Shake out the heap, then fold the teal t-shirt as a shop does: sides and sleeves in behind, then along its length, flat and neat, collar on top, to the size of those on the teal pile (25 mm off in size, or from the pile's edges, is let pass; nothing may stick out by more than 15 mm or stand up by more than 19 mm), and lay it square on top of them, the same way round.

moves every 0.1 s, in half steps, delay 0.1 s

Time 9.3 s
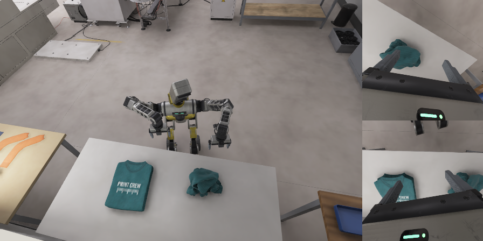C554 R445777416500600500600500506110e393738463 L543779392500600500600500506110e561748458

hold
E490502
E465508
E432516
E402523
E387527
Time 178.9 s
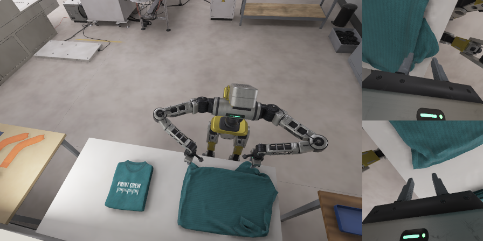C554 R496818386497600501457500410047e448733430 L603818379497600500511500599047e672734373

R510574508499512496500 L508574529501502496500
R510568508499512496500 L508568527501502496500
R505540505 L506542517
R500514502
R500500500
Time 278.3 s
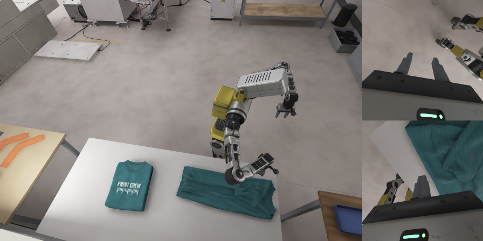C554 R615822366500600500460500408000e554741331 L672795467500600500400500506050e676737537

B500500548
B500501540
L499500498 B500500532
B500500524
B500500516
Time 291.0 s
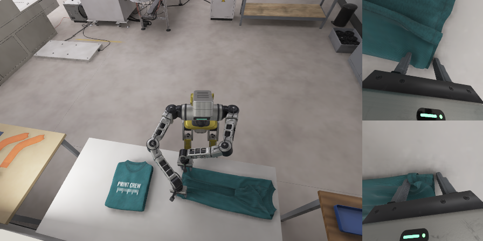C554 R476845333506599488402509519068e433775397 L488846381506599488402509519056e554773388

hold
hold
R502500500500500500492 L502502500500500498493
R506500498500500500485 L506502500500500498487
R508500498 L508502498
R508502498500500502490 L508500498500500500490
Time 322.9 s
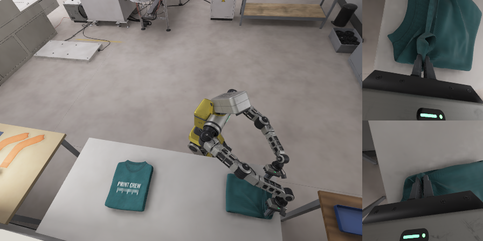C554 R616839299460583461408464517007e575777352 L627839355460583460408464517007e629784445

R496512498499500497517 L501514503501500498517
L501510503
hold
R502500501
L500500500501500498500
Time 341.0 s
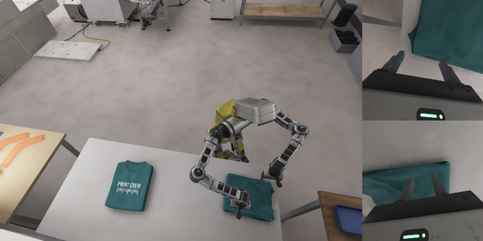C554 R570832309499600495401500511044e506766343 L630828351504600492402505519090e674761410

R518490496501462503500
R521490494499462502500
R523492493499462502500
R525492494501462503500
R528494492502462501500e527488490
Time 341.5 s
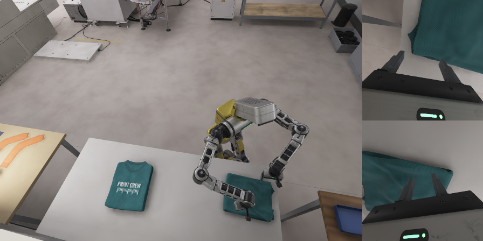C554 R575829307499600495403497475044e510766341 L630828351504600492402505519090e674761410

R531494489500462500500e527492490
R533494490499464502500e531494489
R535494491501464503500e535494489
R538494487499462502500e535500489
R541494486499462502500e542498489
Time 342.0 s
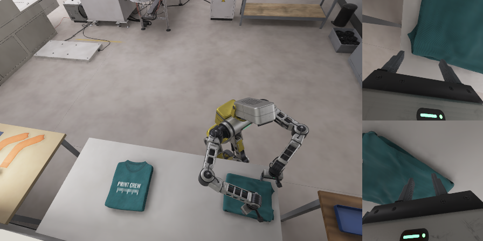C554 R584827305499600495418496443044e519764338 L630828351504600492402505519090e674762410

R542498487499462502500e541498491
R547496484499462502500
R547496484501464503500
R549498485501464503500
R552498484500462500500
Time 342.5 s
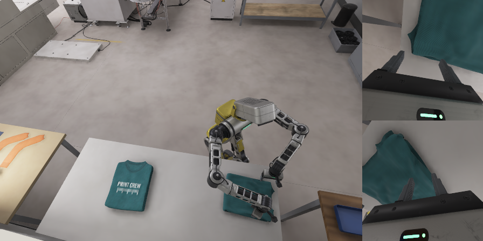C554 R597826301498600495443495418044e531764335 L630828351504600492402505519090e674762410

R554498482500462500500
R557498481499462502500
R561498481499462502500
R556500483499466502500
R535500491500478500500
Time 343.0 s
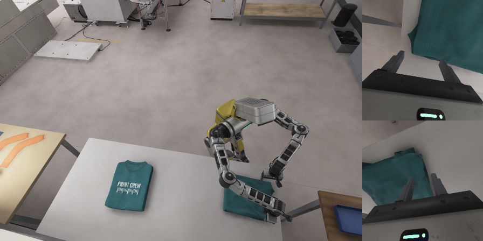C554 R612826296499600495475495403044e549765335 L630828351504600492402505519090e674762410

R512500496
hold
hold
R505520497498500499497
R509538497
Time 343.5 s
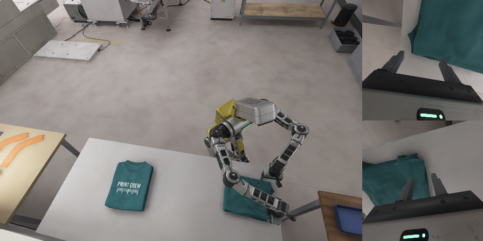C554 R615826295499600495482495402044e554766336 L630828351504600492402505519090e674762410

R513544498
R511540497
R509536497
R507532498499502502500
R504526499
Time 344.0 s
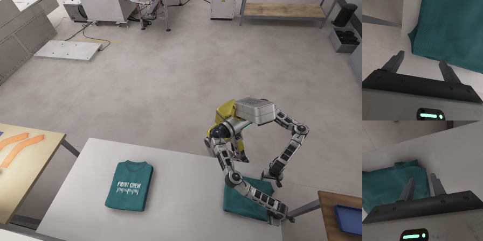C554 R618838294499600495481494402041e559772337 L630828351504600492402505519090e674762410

R504524499
R503520499
R500516500
R500512500
R500510500
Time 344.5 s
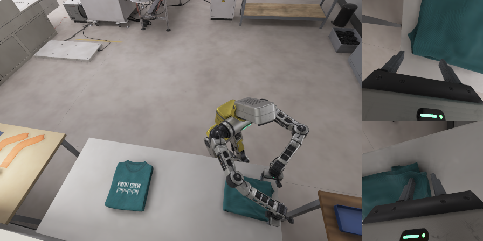C554 R619843294498600494481494402041e561775337 L630828351504600492402505519090e674762410

hold
hold
R500500500500500500494
hold
R500500500500500500494
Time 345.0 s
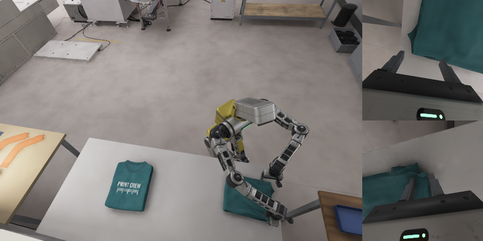C554 R619843294498600494481494402035e561775338 L630828351504600492402505519090e674762410

hold
hold
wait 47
R500500500500500500490
R500500500500500500490
hold
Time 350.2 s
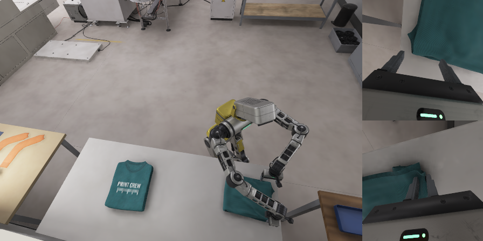C554 R619843294498600494481494402019e561775338 L630828351504600492402505519090e674762410

R501502498500500500503
R501502498500500500495
R500500500500500500490
R500500500500500500490
R500500500500500500503
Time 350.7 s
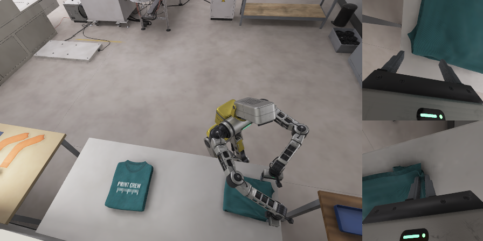C554 R619843294498600495481494402013e561775338 L630828351504600492402505519090e674762410

R500502500500500500497
R500500500
hold
hold
R500500500500500500495
R500500500500500500495
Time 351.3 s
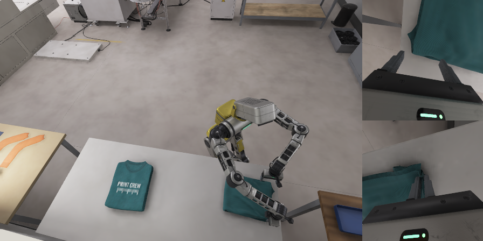C554 R619843294498600495481494402005e561775338 L630828351504600492402505519090e674762410

hold
hold
hold
R500500500500500500490
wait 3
R500500500
R500498500
R500494500
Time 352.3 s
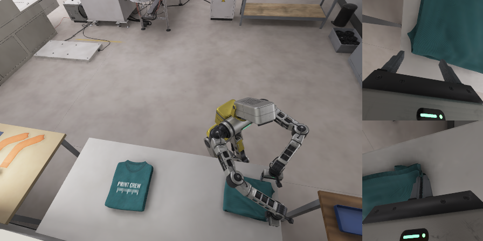C554 R619843294498600494481494402004e561775338 L630828351504600492402505519090e674762410

R500492500
R498494499
R496496501
R495496503
R493498502
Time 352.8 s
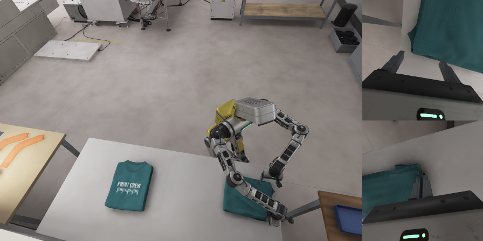C554 R618842294498600494481494402004e560774337 L630828351504600492402505519090e674762410

R491500501
R489502503
R486500504
R482500502
R480500502
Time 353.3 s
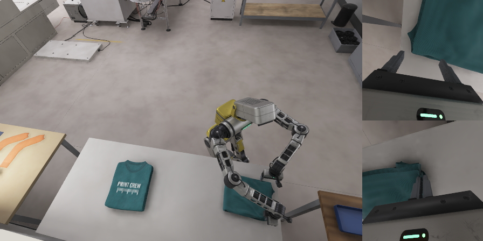C554 R616842295498600494481494402004e557773336 L630828351504600492402505519090e674762410

R482500504
R488500504
hold
hold
hold
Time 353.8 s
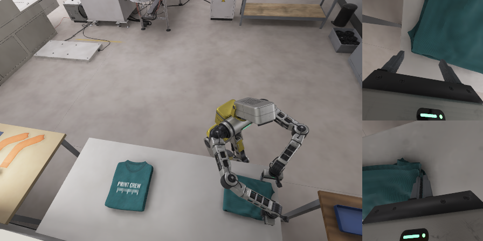C554 R612842296498600494481494402004e552773335 L630828351504600492402505519090e674762410

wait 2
L498502499500500500492
R500498500 L487516494502500501500
R500496500 L476532490503500503500
R501496498501500498500 L472540489503500503500
R500496500 L476536490503500503500
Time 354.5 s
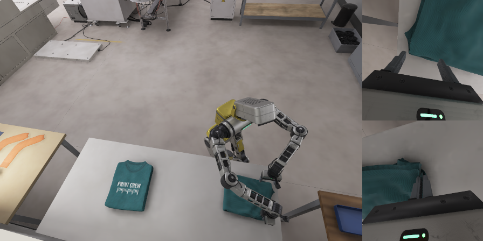C554 R612841296498600494481494402004e552773335 L627831350503600493402504519082e672764408

R500496500 L481534494503500505500
R500496500 L487532496503500505500
R500496500500498500500 L495530496
L498528499
L500524500
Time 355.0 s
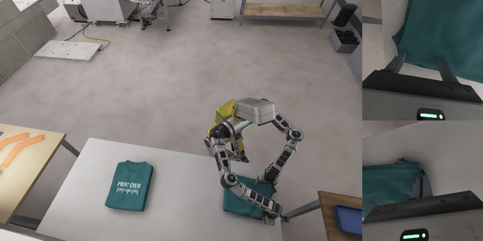C554 R612840296499600494482494402004e551772335 L623841348499600496402500519082e667771405

L502518501
L500510500
hold
hold
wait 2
R497500501 L502504501
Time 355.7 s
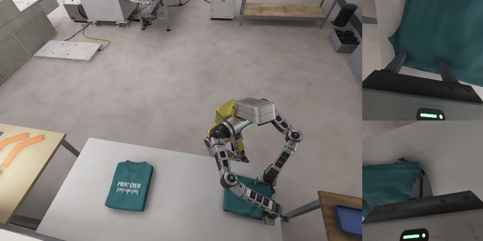C554 R612840296499600494482494402004e551772335 L623844348499600495402500519082e667772405

R495500503
R491500501
R489502501
R487502500
R485502501
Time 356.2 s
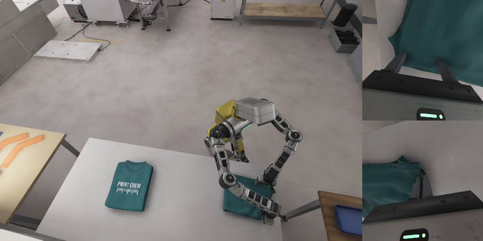C554 R610840296499600494482494402004e549772335 L623844348499600495402500519082e667772405

R484502503
hold
hold
hold
R500502500
R500506500
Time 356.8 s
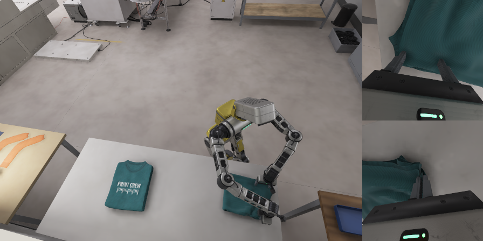C554 R608840297499600494482494402004e546772335 L623844348499600495402500519082e667772405

R500510500502500501500
R502512501
R502512501
R502512501
R502512501
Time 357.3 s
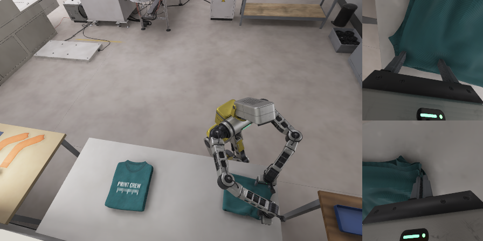C554 R608843297499600495482495402004e547773335 L623844348499600495402500519082e667772405

R506510500
R513506500
R515504499
R515504499
R515504499
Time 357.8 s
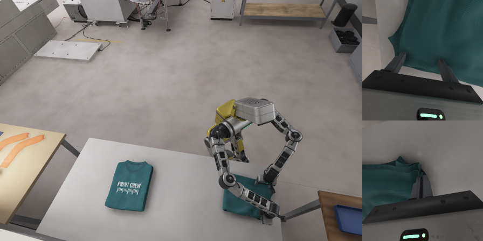C554 R610844297499600495482495402004e550774335 L623844348499600495402500519082e667772405

R515504499
R517504499
R515504499
R515504499
R515504499
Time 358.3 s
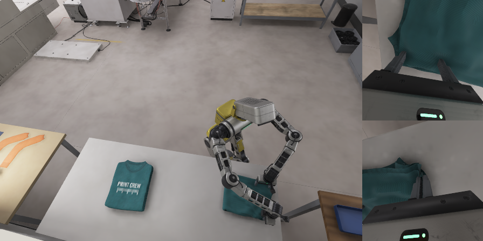C554 R614844296499600495482495402004e554775336 L623844348499600495402500519082e667772405

R511504499
hold
hold
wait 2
R500496500
R499488502
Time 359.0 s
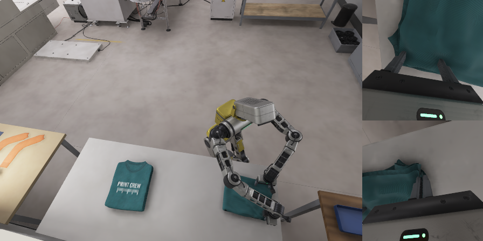C554 R616844296499600495482495402004e557775336 L623844348499600495402500519082e667772405

R497484501
R497482501
R497482501
R497482501
R497482501
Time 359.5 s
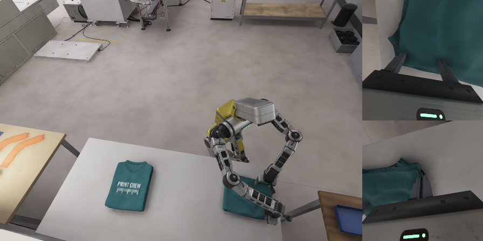C554 R616839297499600495482495402004e555773336 L623844348499600495402500519082e667772405

R497484501
R499490502
hold
hold
hold
R501510498
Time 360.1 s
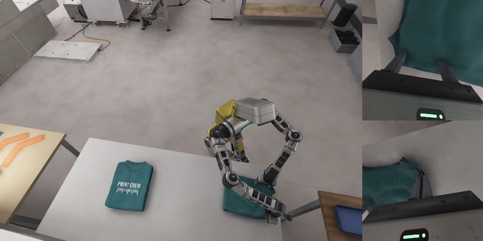C554 R615837297499600495482495402004e554771336 L623844348499600495402500519082e667772405

R503522497
R503526497
R503524497
R503524497500502500500
R503524497500502500511
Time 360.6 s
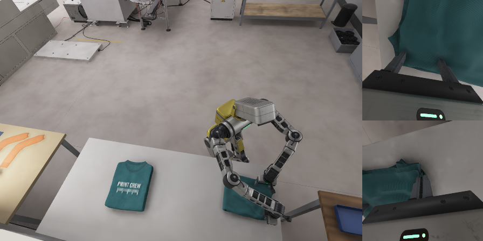C554 R616842296499600495482495402004e556773336 L623844348499600495402500519082e667772405

R503516492
R499506489500500500517
R498500487
R496500486500500500512
R496500486
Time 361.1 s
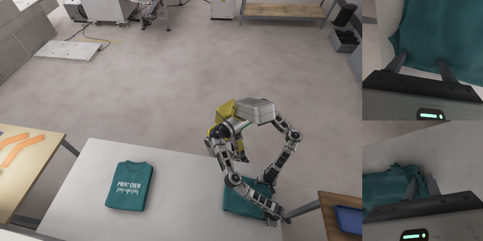C554 R616844294499600495481495402038e558775337 L623844348499600495402500519082e667772405

R498502487500500500511
R498502487
R498502487500500500512
R496500486
R497500489
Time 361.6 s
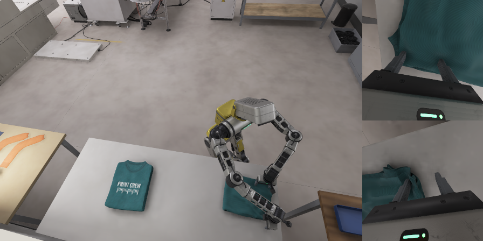C554 R615844290499600496481495402062e561776338 L623844348499600495402500519082e667772405

R499500491
hold
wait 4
R501502498
hold
hold
